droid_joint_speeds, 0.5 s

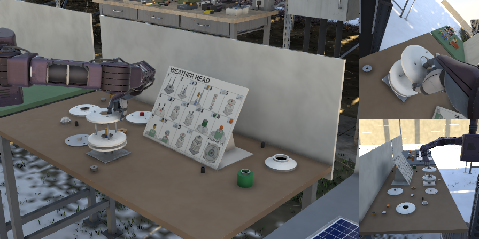R joints 85 34 -99 89 123 -68 -76, 440 -47 158, -4 -3 -100, -51 86 0, 16, tips 13 32 104, 13 87 103, 5 36 62, -9 34 56, -18 33 50. Torso joints 759. Base. Camera -86 -1621 791, 40 84 -36, 90 -44 -1

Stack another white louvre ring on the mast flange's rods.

[-0.20, -0.06, -0.02, -0.14, -0.10, 0.10, -0.13, 0.98, 0.000, 0.000, 0.000, 0.000, 0.000, 0.000, 0.000, 0.000, 0.000, 0.000, 0.000, 0.000, 0.000, 0.000, 0.000, 0.001, 0.000, 0.000, 0.000]
